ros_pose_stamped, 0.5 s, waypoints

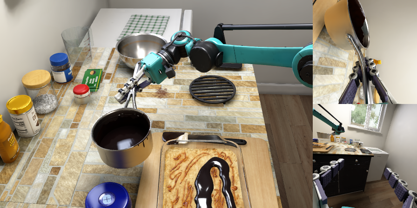R 578 -83 159, 33 94 -7, 94 -33 -6, 116. L 307 906 190, -64 68 -36, -21 29 93, 7. Camera -459 692 799, 77 11 -63, 11 -99 -4
right_pose: {position: {x: 0.5785, y: -0.0833, z: 0.1587}, orientation: {x: -0.608, y: -0.407, z: -0.543, w: 0.412}}
right_gripper: {position: 0.1160}
left_pose: {position: {x: 0.3069, y: 0.9059, z: 0.1895}, orientation: {x: 0.286, y: -0.773, z: -0.521, w: 0.223}}
left_gripper: {position: 0.0074}

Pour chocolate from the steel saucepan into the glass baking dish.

right_pose: {position: {x: 0.5777, y: -0.0847, z: 0.1590}, orientation: {x: -0.608, y: -0.407, z: -0.543, w: 0.412}}
left_pose: {position: {x: 0.2389, y: 0.7843, z: 0.2054}, orientation: {x: 0.162, y: -0.862, z: -0.406, w: 0.256}}
left_gripper: {position: 0.0000}
